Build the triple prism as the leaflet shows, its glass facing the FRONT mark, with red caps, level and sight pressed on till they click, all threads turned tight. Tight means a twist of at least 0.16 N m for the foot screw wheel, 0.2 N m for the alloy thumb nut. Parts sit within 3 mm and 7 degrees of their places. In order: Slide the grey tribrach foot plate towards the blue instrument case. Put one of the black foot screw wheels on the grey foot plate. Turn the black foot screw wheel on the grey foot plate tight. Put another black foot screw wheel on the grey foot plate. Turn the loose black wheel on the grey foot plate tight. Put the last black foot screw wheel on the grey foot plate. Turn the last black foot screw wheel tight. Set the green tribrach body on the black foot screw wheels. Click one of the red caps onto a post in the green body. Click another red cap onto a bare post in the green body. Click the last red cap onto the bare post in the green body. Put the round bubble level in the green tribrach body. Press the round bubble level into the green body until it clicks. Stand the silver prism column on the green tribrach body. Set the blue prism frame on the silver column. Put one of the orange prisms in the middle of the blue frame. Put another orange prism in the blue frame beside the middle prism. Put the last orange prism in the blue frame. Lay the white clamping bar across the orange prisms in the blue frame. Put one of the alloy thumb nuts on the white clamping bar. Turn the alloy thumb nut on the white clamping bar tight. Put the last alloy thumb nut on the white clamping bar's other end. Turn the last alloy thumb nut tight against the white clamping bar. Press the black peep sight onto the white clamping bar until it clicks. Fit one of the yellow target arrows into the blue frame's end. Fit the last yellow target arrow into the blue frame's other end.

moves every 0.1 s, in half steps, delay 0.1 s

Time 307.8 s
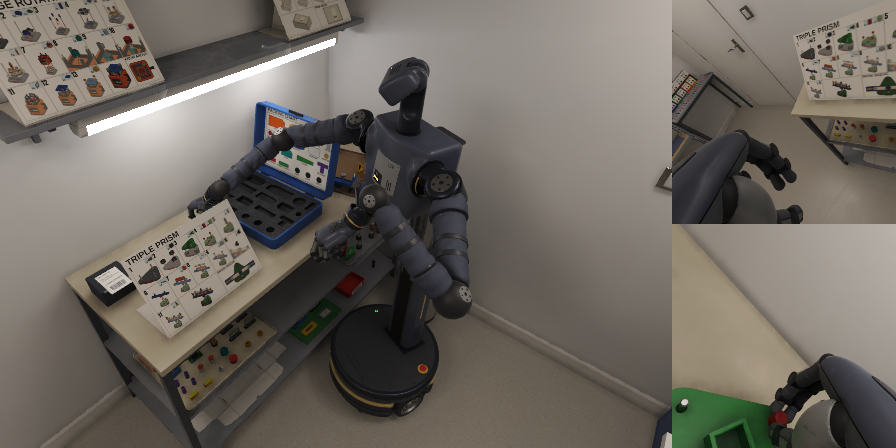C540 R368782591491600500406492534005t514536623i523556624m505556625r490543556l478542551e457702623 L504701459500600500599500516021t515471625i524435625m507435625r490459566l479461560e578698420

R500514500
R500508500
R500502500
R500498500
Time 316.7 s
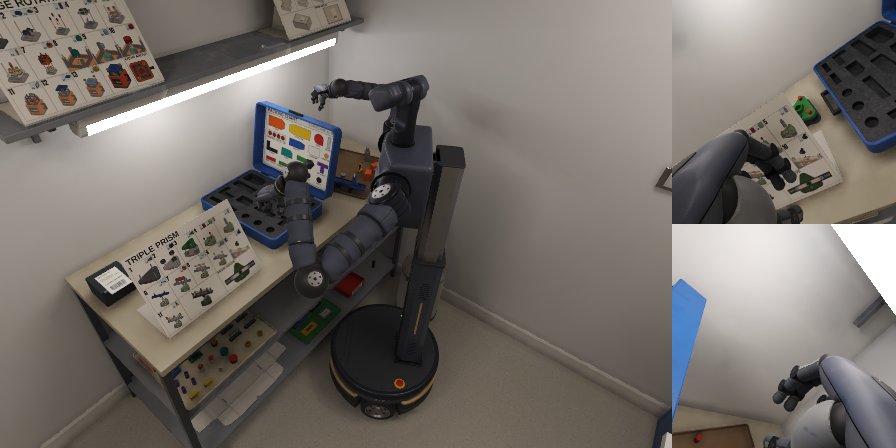C540 R486705710486594532459465584030t514525625i524569626m507569625r490541566l479539560e578688697 L458716525500600500587500451021t515471625i524435625m507435625r490459566l479461560e491713448

R453554569475526487500
R463546559478524489500
R469540554480524493500
R471538551481524496500
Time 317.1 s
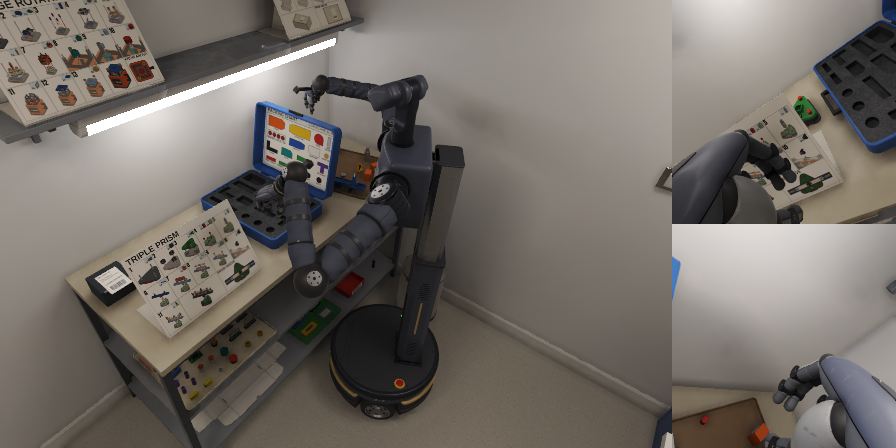C540 R477716723499599516473485595030t514525625i524569626m507569625r490541566l479539560e564689698 L457716525500600500587499451021t515471625i524435625m507435625r490459566l479461560e491713448

R473538547481524499500
R477536543483522500500
R479536539484520501500
R482538536486520502500
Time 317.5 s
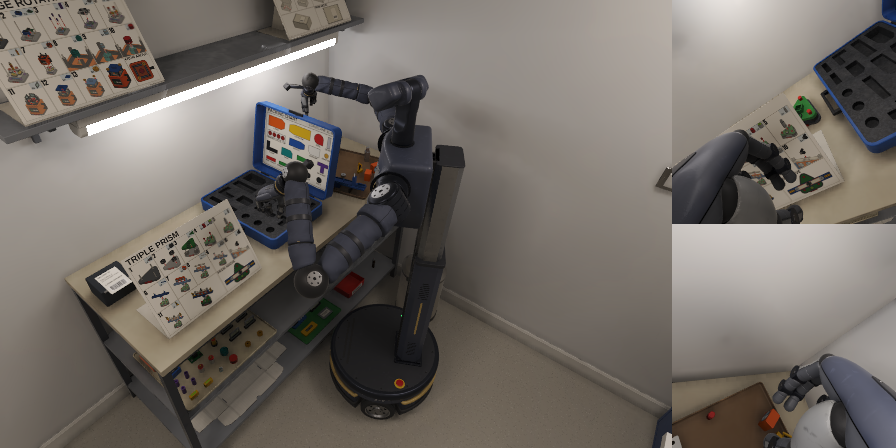C540 R472724732501600502489498599030t514525625i524569626m507569625r490541566l479539560e554691697 L457716525500600500587499451021t515471625i524435625m507435625r490459566l479461560e491714448

R483544534488520503500
R484550533489518505500
R484554533491516506500
R488556531494516505500
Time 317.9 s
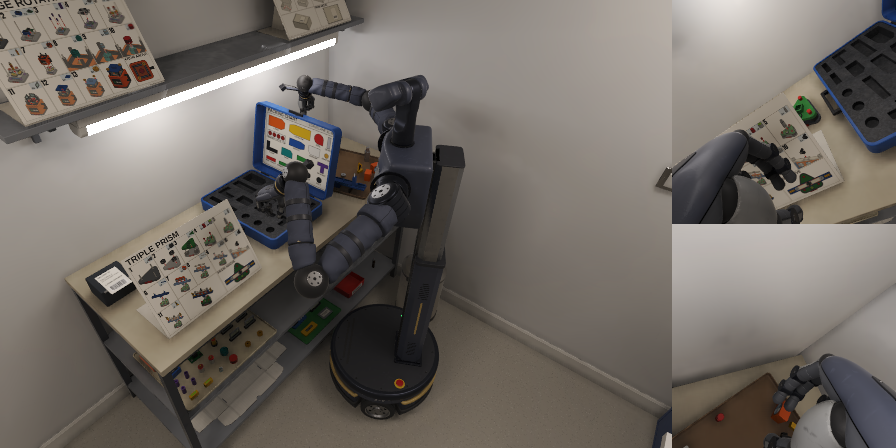C540 R468734739498600493502507600030t514525625i524569626m507569625r490541566l479539560e547693696 L457716525500600500587500451021t515471625i524435625m507435625r490459566l479461560e491713448

R491556526497514505500
R493554520499512504500
R494554518499512504500
R493558517501512506500
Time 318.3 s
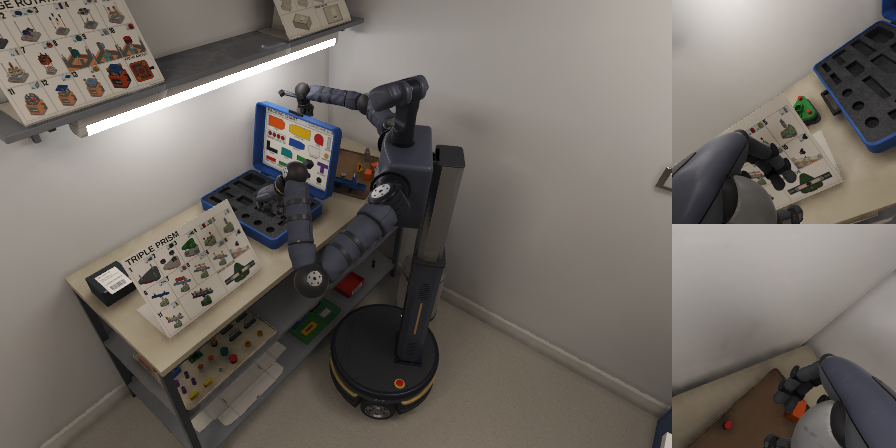C540 R467747744494599491512510599030t514525625i524569626m507569625r490541566l479539560e543696694 L457716525500600500587499451021t515471625i524435625m507435625r490459566l479461560e491713448

R493564513502512504500
R494566508505514503500
R493570503508514503500
R492576497510514503500
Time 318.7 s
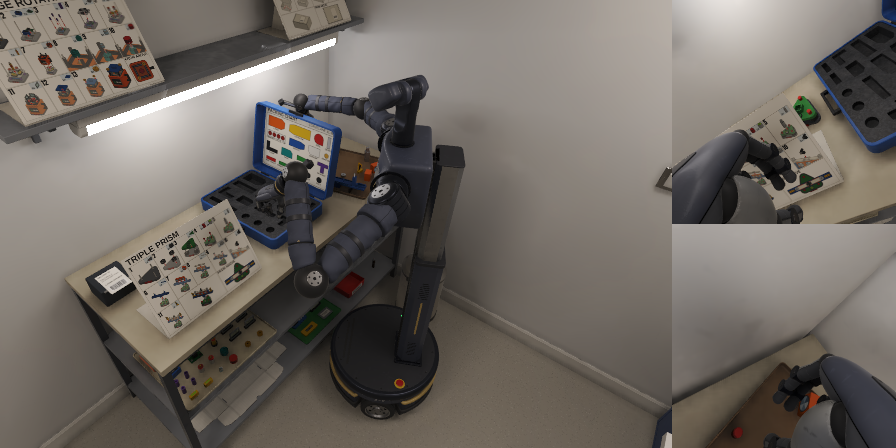C540 R465761746491599495521507597030t514525625i524569626m507569625r490541566l479539560e539702692 L457716525500600500587499451021t515471625i524435625m507435625r490459566l479461560e491713448

R494584491515516503500
R494586488518516506500
R495574489520514507500
R499556492518510506500
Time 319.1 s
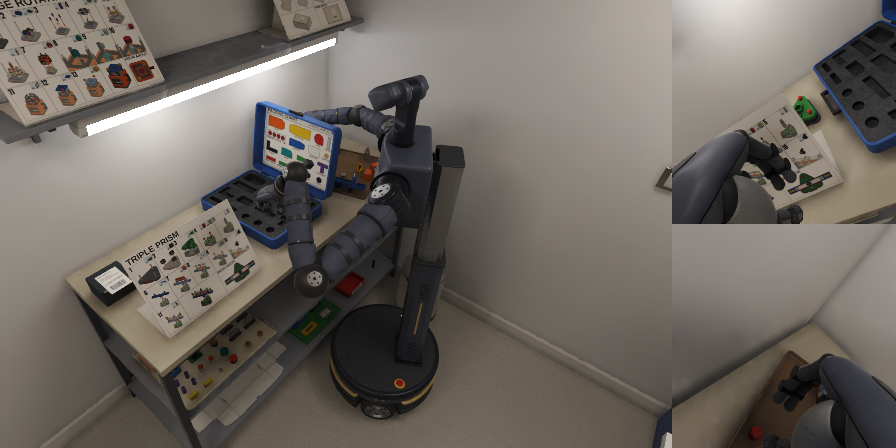C540 R463778745487599508532497595030t514525625i524569626m507569625r490541566l479539560e535709689 L457716525501600500587499451021t515471625i524435625m507435625r490459566l479461560e491714448

R500530493
R502510497504502501500
hold
hold
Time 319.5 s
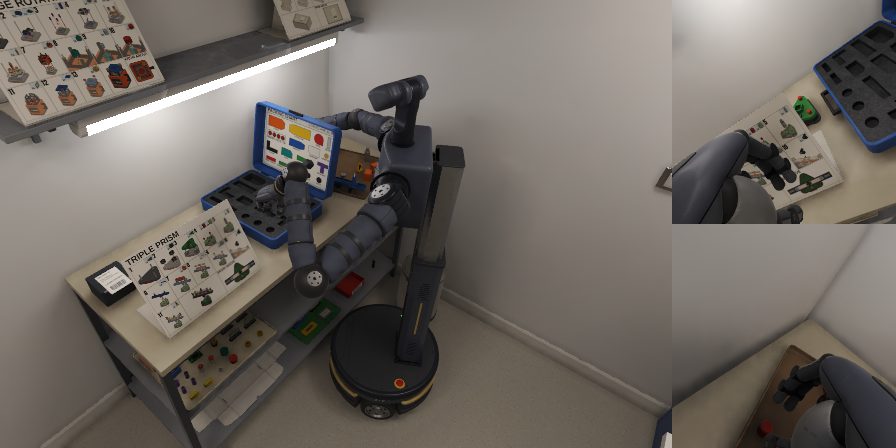C540 R464782744486598513534492594030t514525625i524569626m507569625r490541566l479539560e534711689 L457716525500600500587499451021t515471625i524435625m507435625r490459566l479461560e491713448

R500518503
R499536504t501502500i500499500
R499546502t501506499i500497499m500498499l500500499
R502542501t500505500i500496500m500497500l500499500
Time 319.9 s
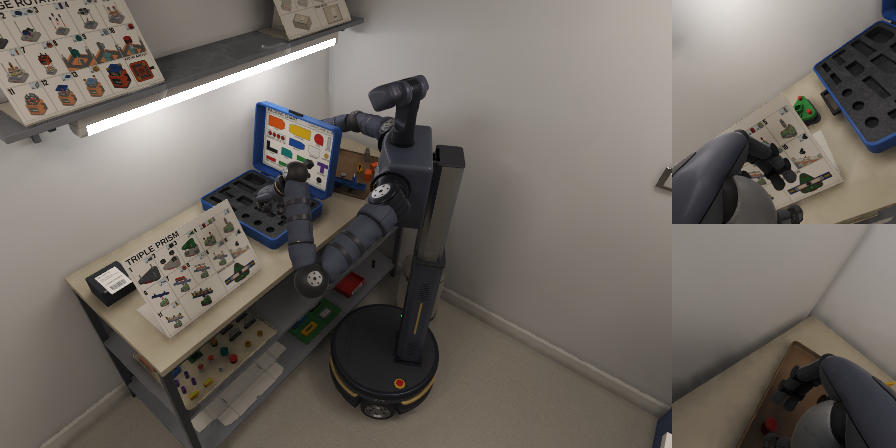C540 R463789745486598513534492594027t515527624i524568625m507569625r490541566l479539560e532714687 L457716525501600500587499451021t515471625i524435625m507435625r490459566l479461560e491714448

R500526500t500505500i500495500m500495500
Rt500503500i500496500
Rt500504500i500495500m500495500
Rt500504500i500495500m500495500l500501500
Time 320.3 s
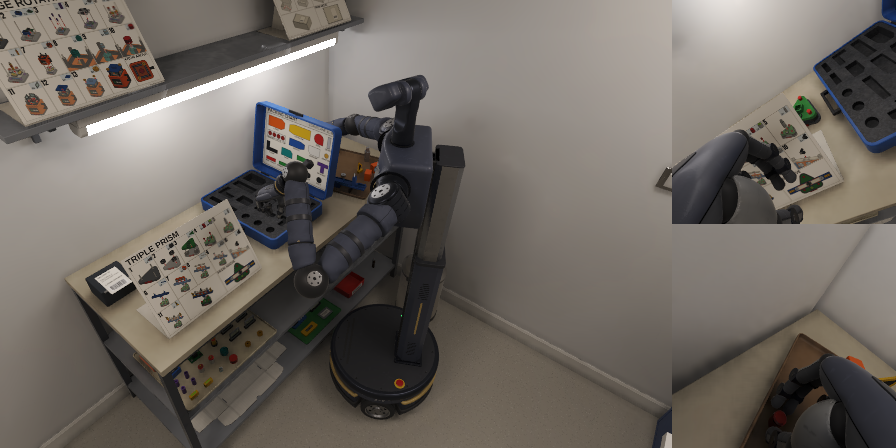C540 R463792745486598513534492594018t515531624i524563625m506564625r490541566l479538560e530716685 L457716525501600500587499451021t515471625i524435625m507435625r490459566l479461560e491713448

Rt500504500i500495500m500495500
Rt500504500i500495500m500495500
Rt500501500i500499500m500499500
Rt501510496i499495498m499496498r500500499l500500499
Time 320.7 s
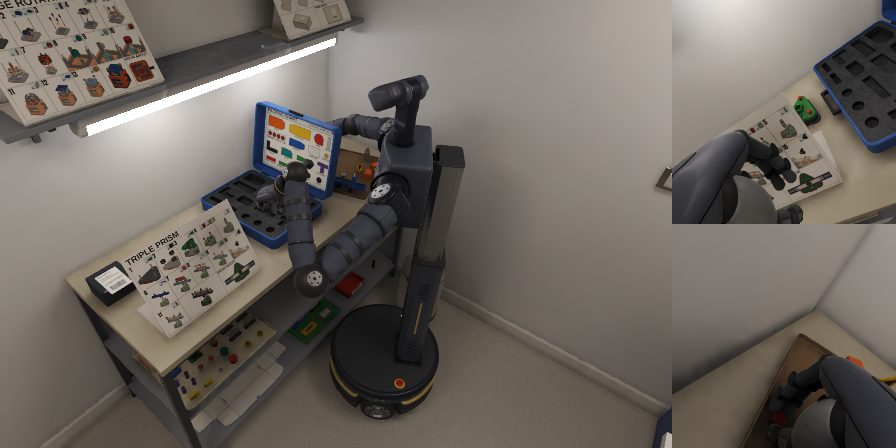C540 R463792745486598513534492594010t515534625i524559626m507559626r490541566l479539560e531716685 L457716525501600500587499451021t515471625i524435625m507435625r490459566l479461560e491714448

Rt502520492i498492496m499492496r500500497l500500497
Rt502523491i498489496m499490495l501500497
R500490500499502502500t502522491i498489496m500490495r500500497
R503478500497508505500i497488495m500489494r500500497l501501498
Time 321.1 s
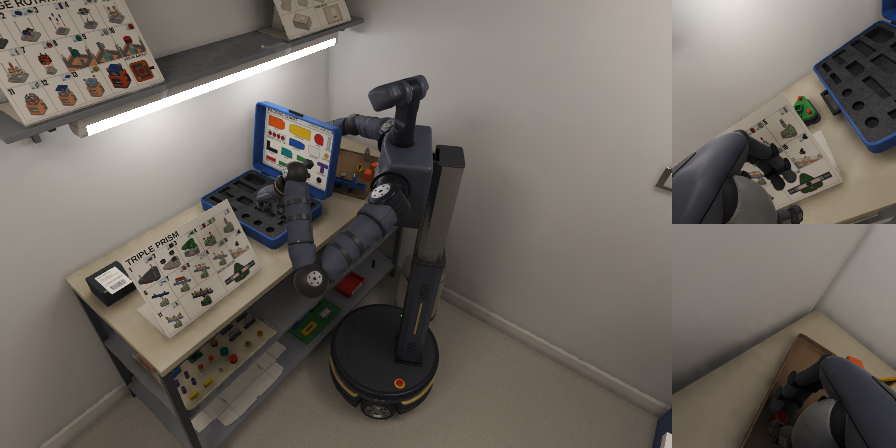C540 R463791745486598513535493593006t516538623i524558625m506559625r490541563l479539557e531715686 L457716525501600500587499451021t515471625i524435625m507435625r490459566l479461560e491714448

R504470501492518511500m500488494l501500498
R506468499487528518500r500500497l500500498
R513460495483542524500i498489496r500500497l500500498
R521452491476554530500
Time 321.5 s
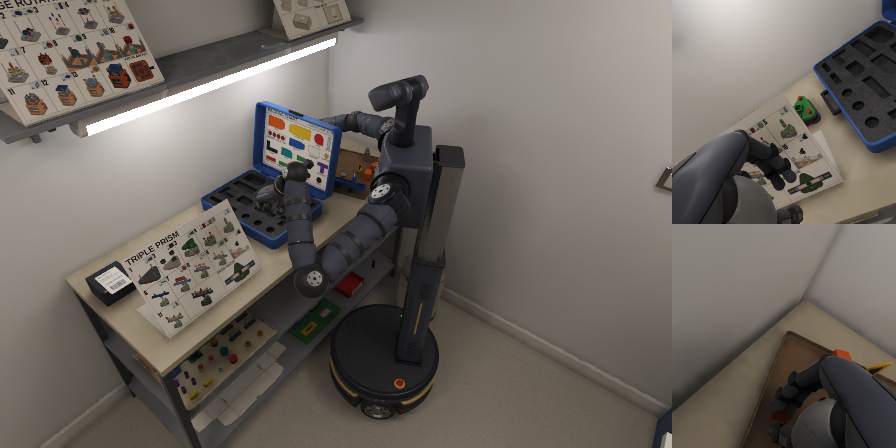C540 R465784744476597508554506584006t515537623i523557625m506559625r490541560l479540554e534712688 L457716525501600500587499451021t515471625i524435625m507435625r490459566l479461560e491714448

R528450485472562529500m499489495r500501497l500501498
R533452482469564527500
R536454477468564524500
R540454472468564521500r499501499l500501499
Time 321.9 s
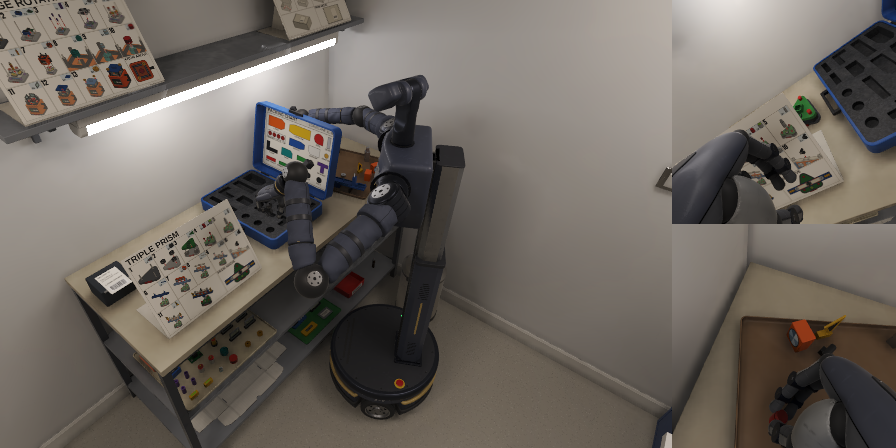C540 R470774740459591504581535548006t516538623i524558625m506559625r490541557l479541552e541707692 L457716525501600500587499451021t515471625i524435625m507435625r490459566l479461560e491714448

R541456470464562519500
R541456470464562516500
R541456470463562513500
R539454469462562512500
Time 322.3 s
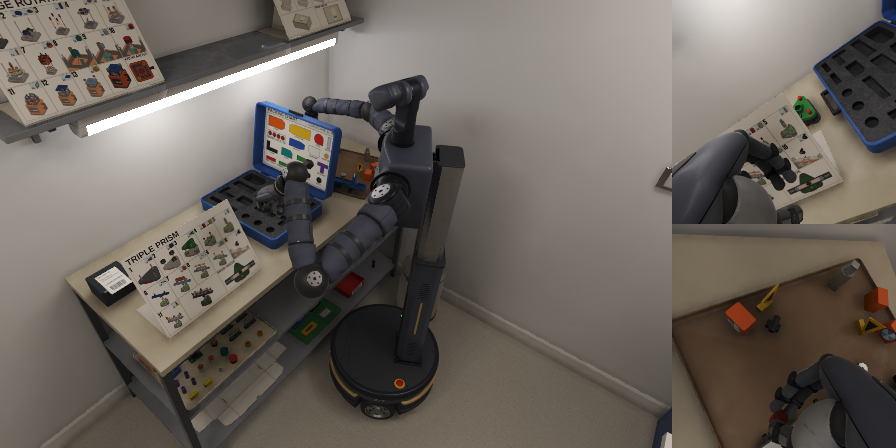C540 R479764734449586503586551497005t516538623i524558625m506559625r490542556l478542552e551703695 L457716525501600500587499451021t515471625i524435625m507435625r490459566l479461560e491714448

R539454469460560511500
R537452470461558509500
R533450472463556508500
R530452475464554506500
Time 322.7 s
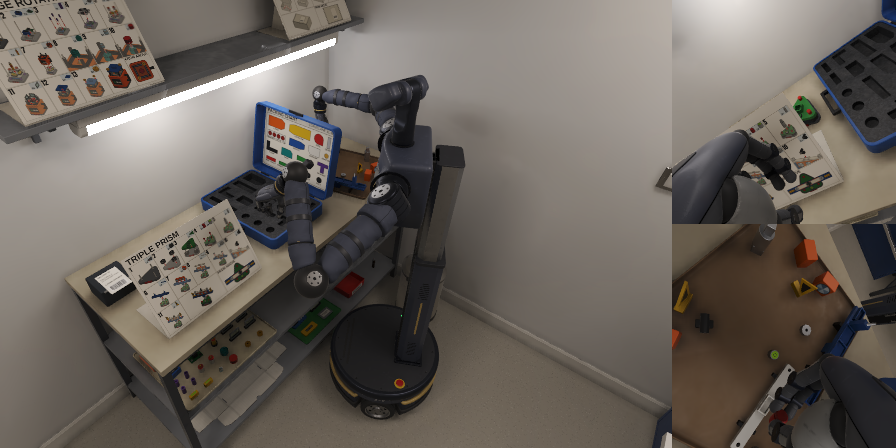C540 R486753727444583504570549448005t516538623i524558625m506559625r490542556l478542552e560699697 L457716525501600500587499451021t515471625i524435625m507435625r490459566l479461560e491714448

R526454477466550503500
R522456479467544501500
R521456478467542501500t501520491i498488495m500488494r500501499l500500499
R521452478466544500500
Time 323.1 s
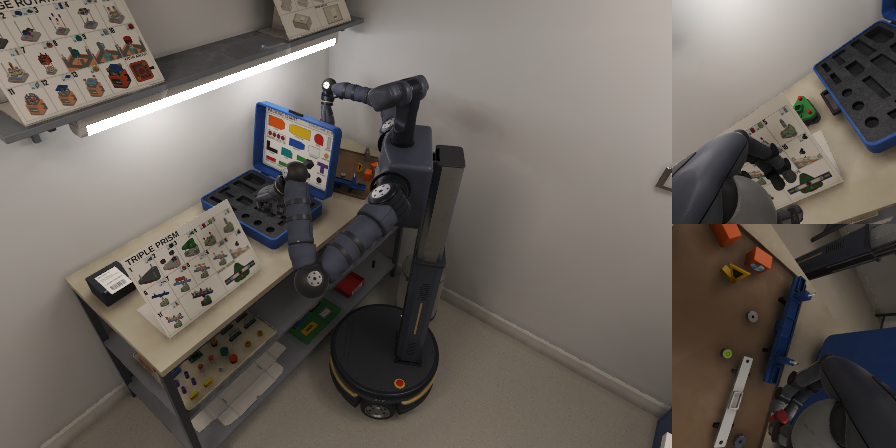C540 R490745723444583503549536421005t516538623i524558625m506559625r490542556l478542552e567695698 L457716525501600500587499451021t515471625i524435625m507435625r490459566l479461560e491714448

R522446479461548499500
R524440477458552500500
R522436476457552499500
R521430478454552499500e549470493
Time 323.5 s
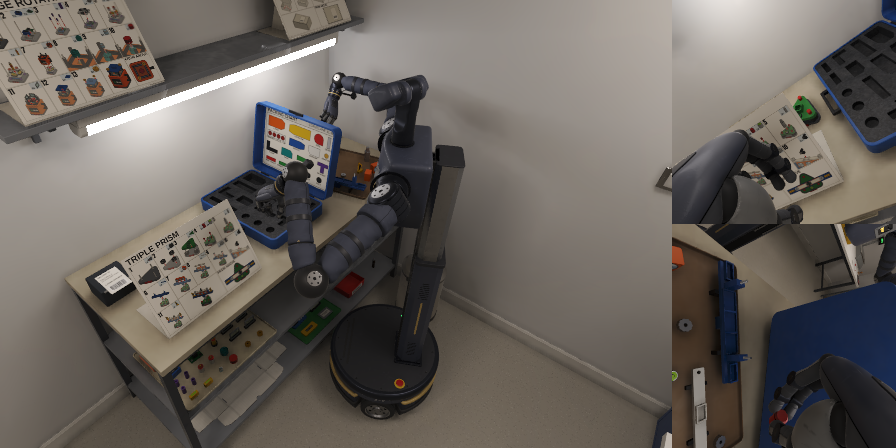C540 R495733718445584500516510402005t515538623i525557625m506559625r490543556l478542551e576689697 L457716525501600500587499451021t515471625i524435625m507435625r490459566l479461560e491714448

R518430481452550498500e548470488
R519428484451550499500e552470486
R518428486451548499500e552466483
R519426487450546501500
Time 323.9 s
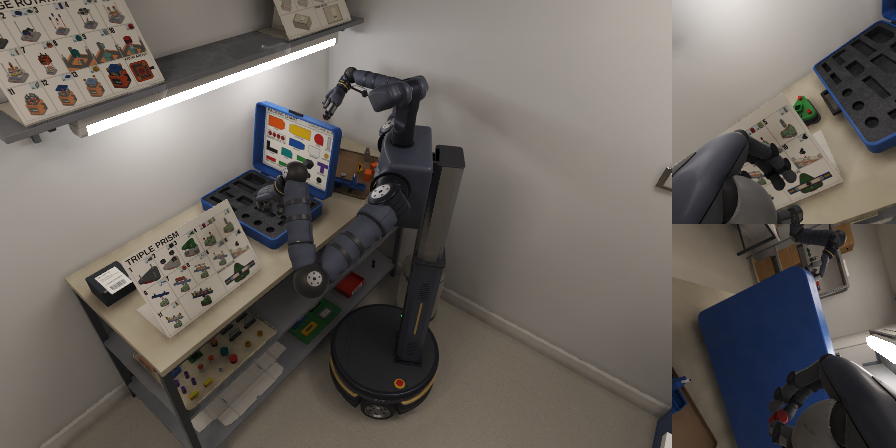C540 R499715714444583490474471408005t515538623i525557625m506559625r490543556l478542551e590680694 L457716525501600500587499451021t515471625i524435625m507435625r490459566l479461560e491714448

R520428490450544501500
R519428491450544504500
R519430491449542506500
R519432494448540507500
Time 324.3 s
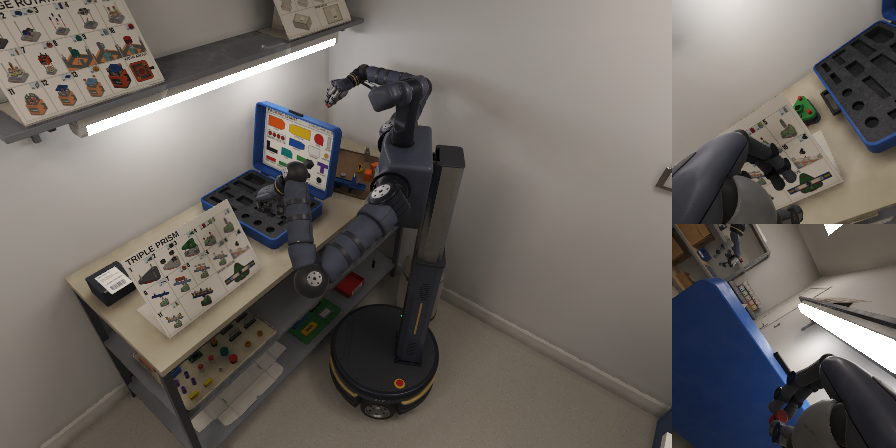C540 R503700711438576479449441437005t515538623i525557625m506559625r490543556l478542551e601673688 L457716525501600500587499451021t515471625i524435625m507435625r490459566l479461560e491714448

R520434497447536509500
R520440497450532508500
R517454497460524508500
R511468498473516507500
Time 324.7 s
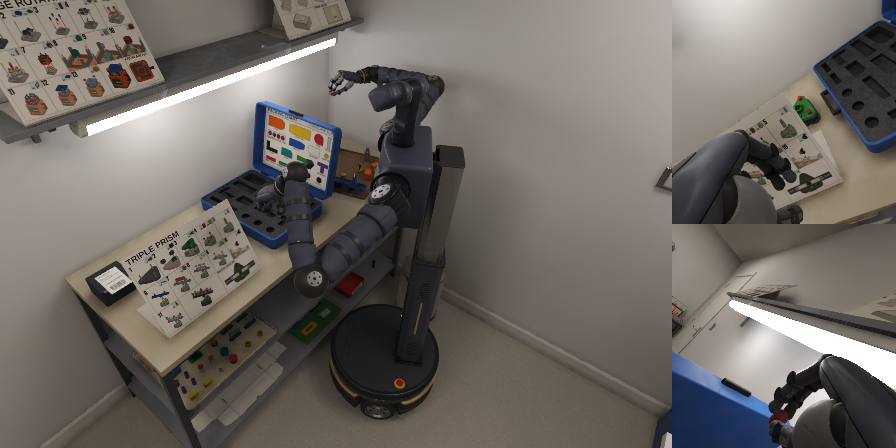C540 R507687710428563470442422475005t515538623i525557625m506559625r490543556l478542551e611670681 L458716525501600500587499451021t515471625i524435625m507435625r490459566l479461560e491714448

R504484501486508502500
hold
R499500502500500500500
hold
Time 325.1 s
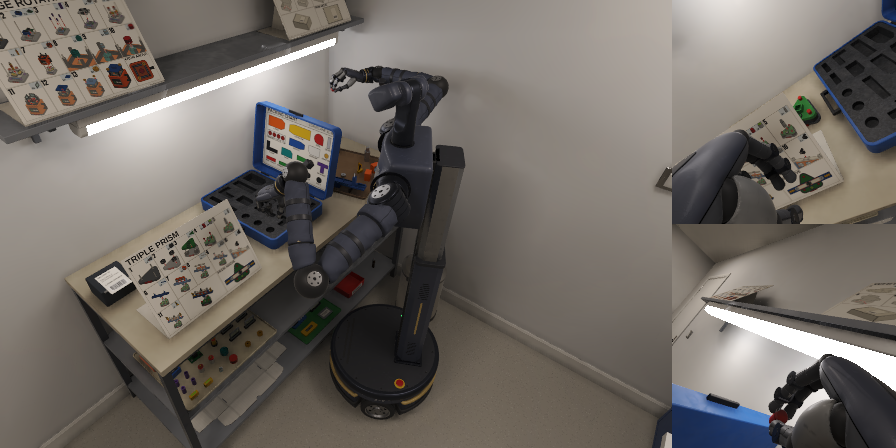C540 R507685710426560469442420482005t515538623i525557625m506559625r490543556l478542551e613670680 L457716525501600500587499451021t515471625i524435625m507435625r490459566l479461560e491714448

hold
R501500498 B500500504
B500500513
B500500524
R497500498 B500500533
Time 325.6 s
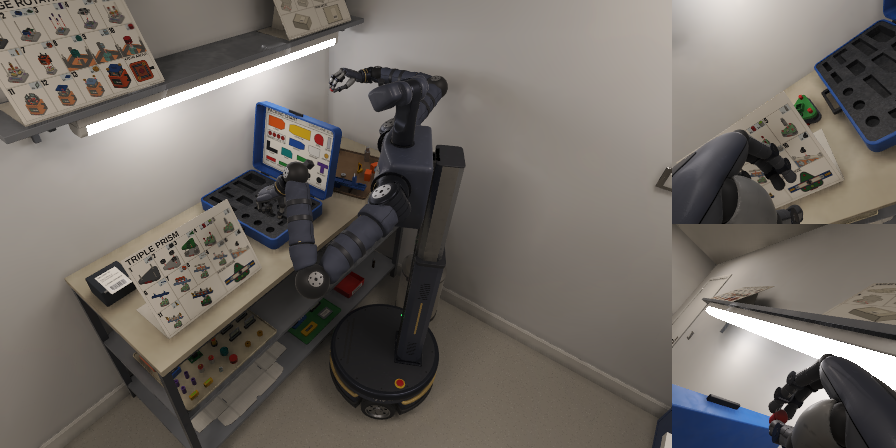C540 R504685709427560467443420481005t515538623i525557625m506559625r490543556l478542551e609670681 L458716522500600500588499453021t515471625i524435625m507435625r490459566l479461560e495714445

Rt502520492i496488495 L500502497 B500500542
B500500550
R498498499 B500500557
L501498499 B500500563
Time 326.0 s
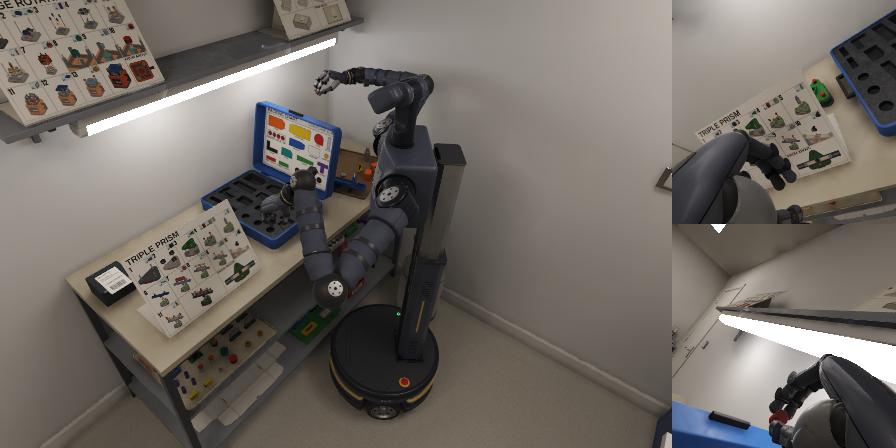C540 R484685698432560458446420473006t515537623i523557625m506559625r490543556l478542551e590670685 L464716507501600500594499465021t515471625i524435625m507435625r490459566l479461560e512714435

R499500499 B500500570
L500500497 B500500575
B500500578
B500500580
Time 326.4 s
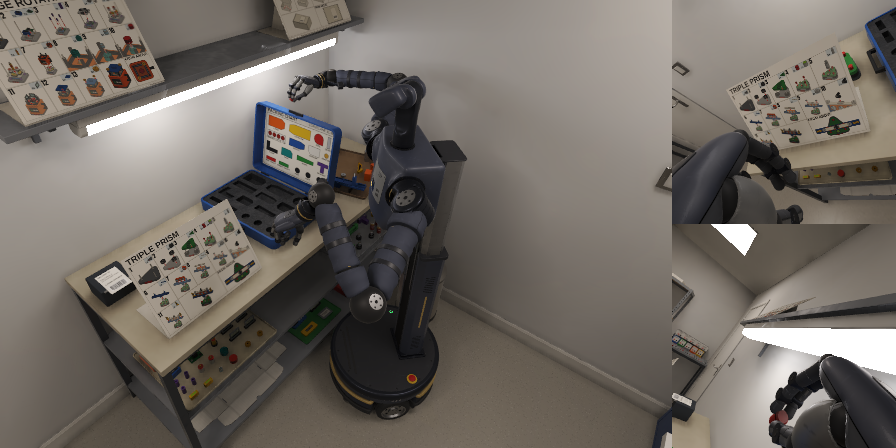C540 R456685676442560444453420463006t515537623i523557625m506559625r490543556l478542551e562670686 L477716485501600500599499485021t515471625i524435625m507435625r490459566l479461560e540714424

B500500582
B500500583
B500500582
B500500580
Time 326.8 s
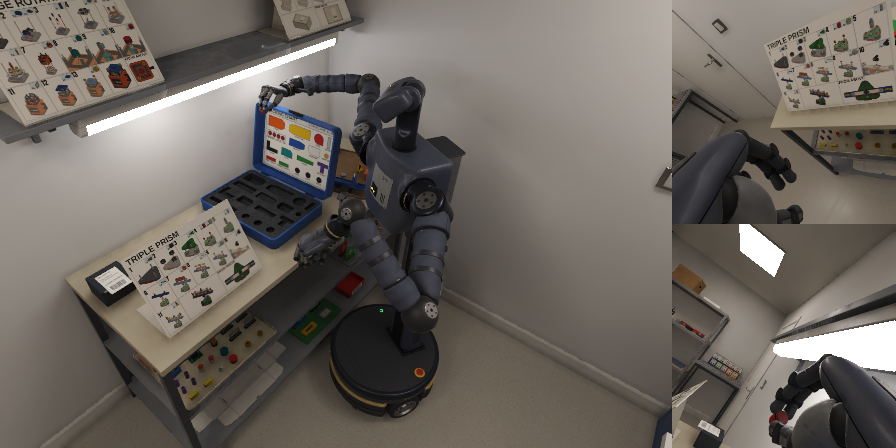C540 R434685648456560434462420453006t515537623i523557625m506559625r490543556l478542551e538670681 L494716466501600500600499507021t515471625i524435625m507435625r490459566l479461560e565714421

B500500577
B500500573
B500500568
B500500561
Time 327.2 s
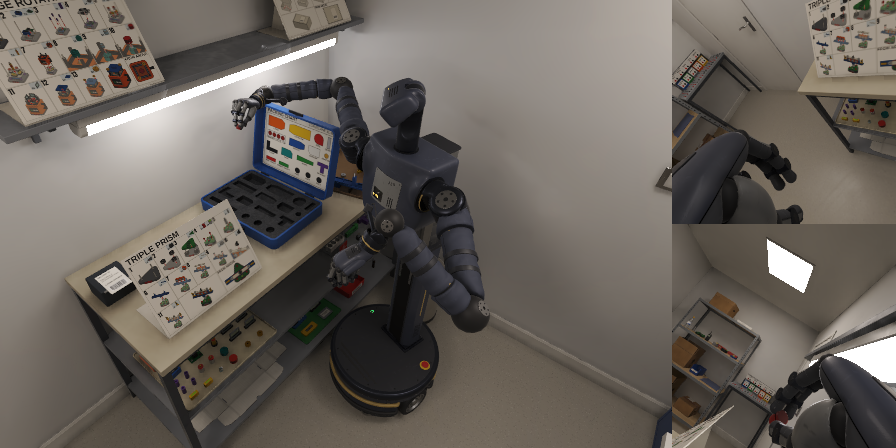C540 R415685610474560424475420445006t515537623i523557625m506559625r490543556l478542551e505670667 L520716449500600500595499532021t515471625i524435625m507435625r490459566l479461560e603714424

B500500554
B500500546
Rt502520492i498489495m499487493 B500500538
R502500502 B500500529
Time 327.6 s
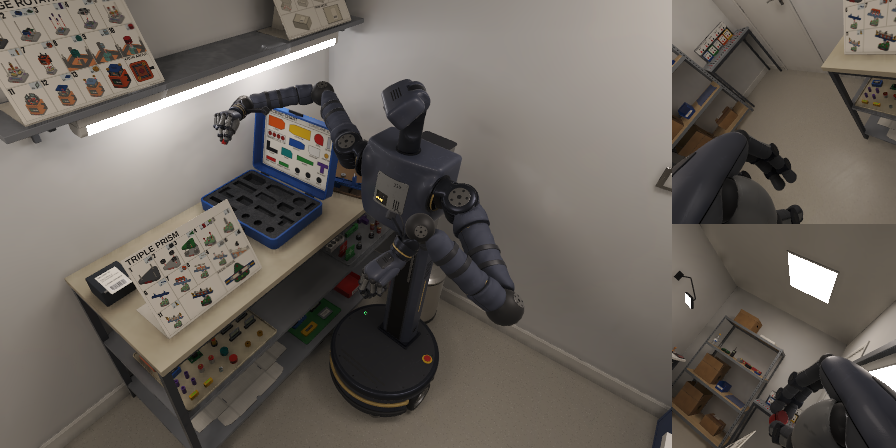C540 R409685587485560422483420442006t515537623i523557625m506559625r490543556l478542551e493670658 L536716442500600500589499545021t515471625i524435625m507435625r490459566l479461560e619714428

R502500504 L498500502 B500500520
B500500510
R500500504
hold
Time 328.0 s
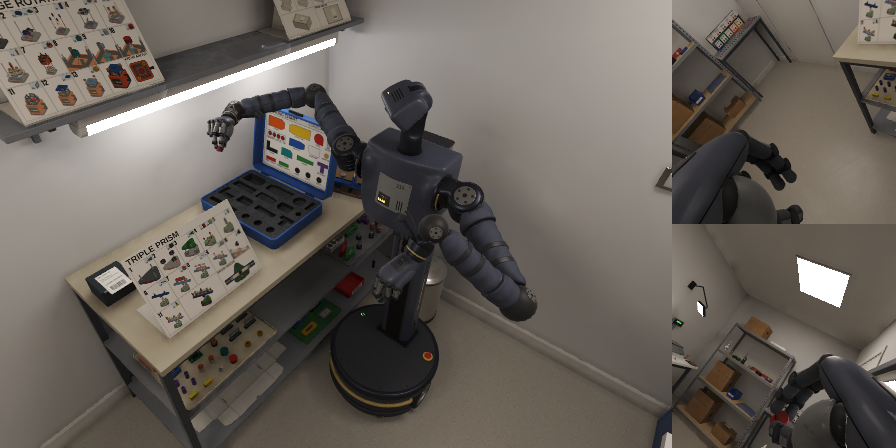C540 R408685576490560421487420441005t515537623i523557624m505558624r490543556l478542551e487670653 L543716440500600500586500551021t515471625i524435625m507435625r490459566l479461560e627714431

hold
hold
R498502498
R491514493508498501500
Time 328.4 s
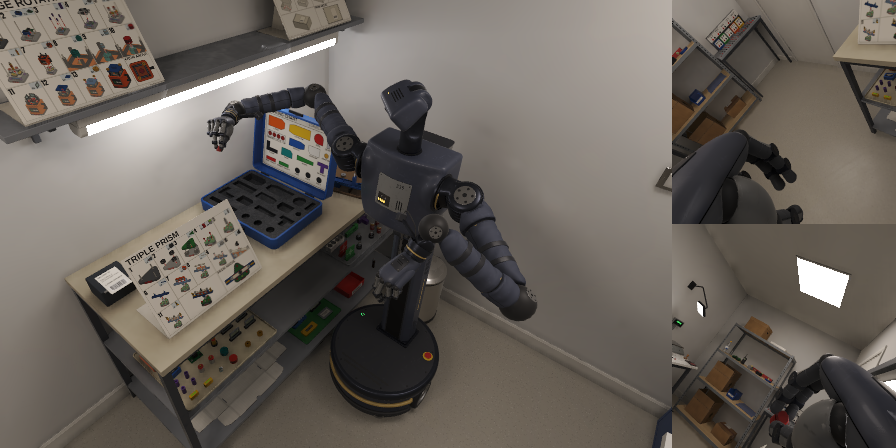C540 R408685577490560421487420441005t515537623i523557624m505558624r490543556l478542551e487670653 L543716440500600500586499551021t515471625i524435625m507435625r490459566l479461560e626714431

R479530488516494502500
R468546481524490500500
R460556476528490501500
R462554480528492501500t501520492i499489496
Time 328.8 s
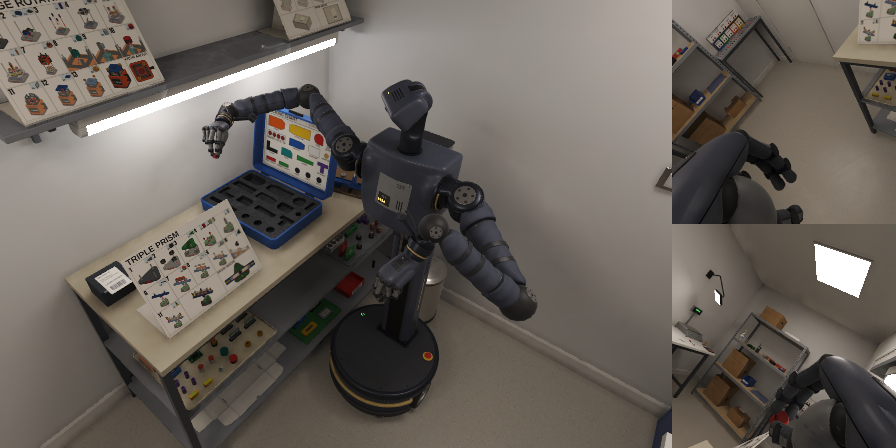C540 R402694574494572431491430429005t515537623i523557624m505558624r490543556l478542551e478669648 L543716441500600500586500551021t515471625i524435625m507435625r490459566l479461560e626714431

R465548485524494500500
R467548489526496498500
R463556488530496499500
R453576490538498498500
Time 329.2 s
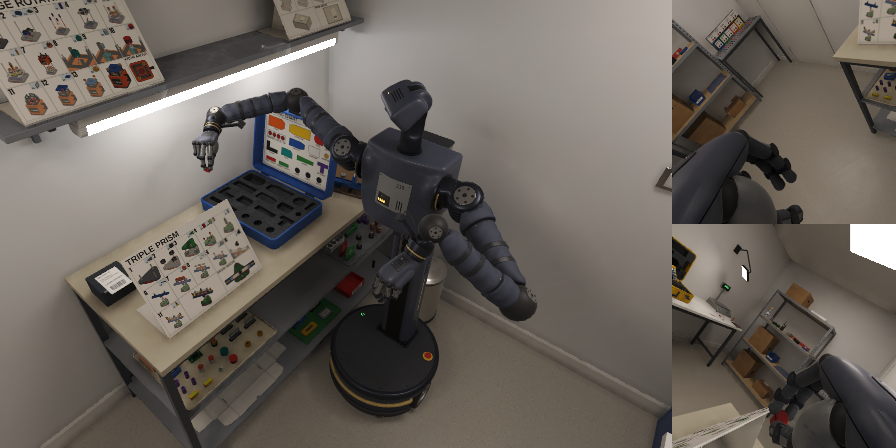C540 R394706572497584446494446416005t514537623i524555624m505559624r490543556l478542551e468671641 L543716441500600500586500551021t515471625i524435625m507435625r490459566l479461560e626714431

R447594489547502496500
R454586494542504498500
R466566497530506499500
R476548500520506502500
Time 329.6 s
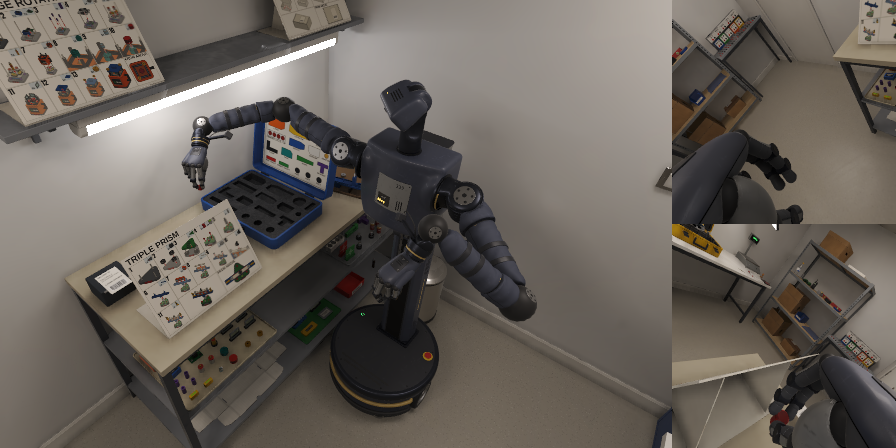C540 R384724571499596473491473404004t514538623i524555624m504559624r490543556l478542551e458678633 L542716440501600500586499551021t515471625i524435625m507435625r490459566l479461560e626714431

R482540500514506503500
R482536498510506503500
R480538496508504501500
R480540496508504501500m501486493
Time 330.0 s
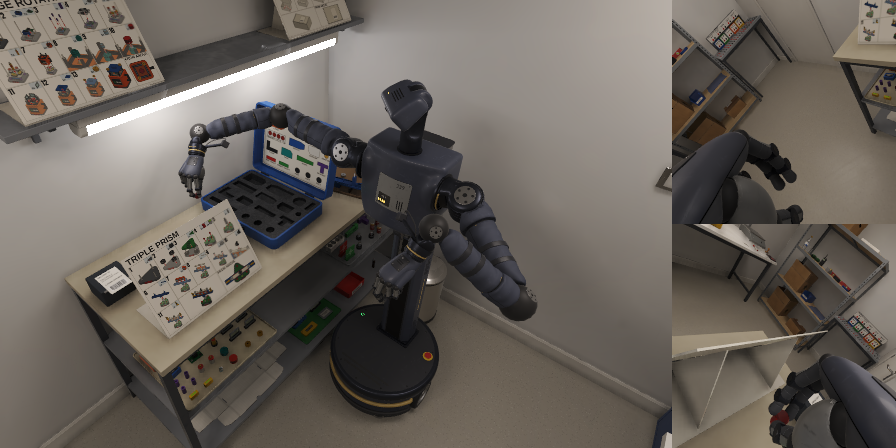C540 R380733571497598481488481403004t514538623i524554624m504559624r490543556l478542551e455683631 L543716440500600500586500551021t515471625i524435625m507435625r490459566l479461560e626714431

R480544494506504501500 L500500500
R480548496506506503500
R478556494506506501500
R476562494506508501500 L500500500
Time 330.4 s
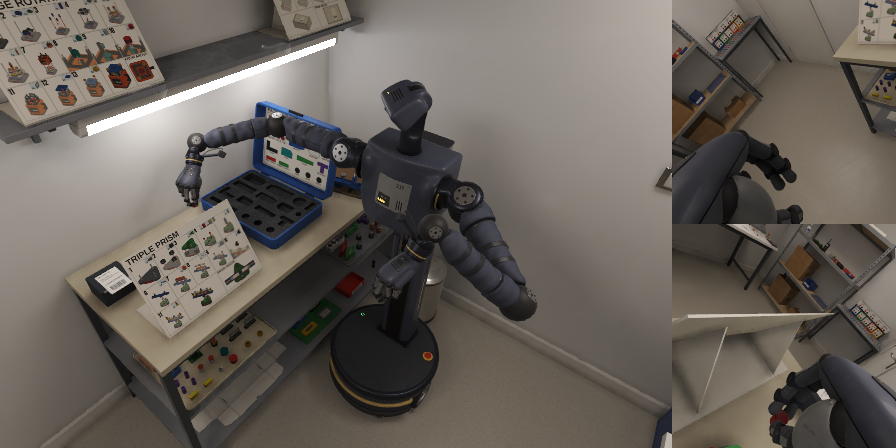C540 R376744570496599486484485402004t514538623i524554624m506559625r490543556l478542551e452692627 L543716441500600500586500551021t515471625i524435625m507435625r490459566l479461560e627714431

R475568492504508500500
R476572494504508500500
R478576494504508500500
R482578494504506498500
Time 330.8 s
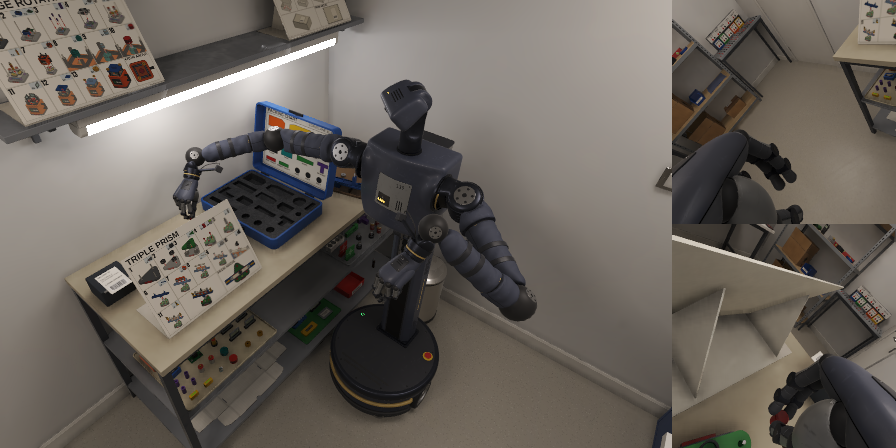C540 R371757569496599488479488403004t514538623i524554624m506559625r490543556l478542551e450701623 L543716440500600500586499551021t515471625i524435625m507435625r490459566l479461560e626714431

R486578495506506497500
R492568495506506497500
R496550498504504498500
R498526500
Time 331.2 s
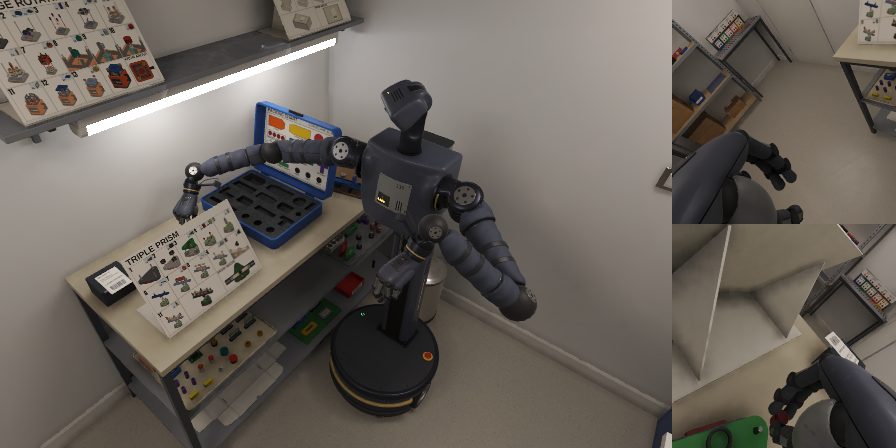C540 R369774568498600492474492404004t514538623i524554624m506559625r490543556l478542551e448712614 L543716440500600500586499551021t515471625i524435625m507435625r490459566l479461560e626714431

hold
hold
hold
R500506502497508494500
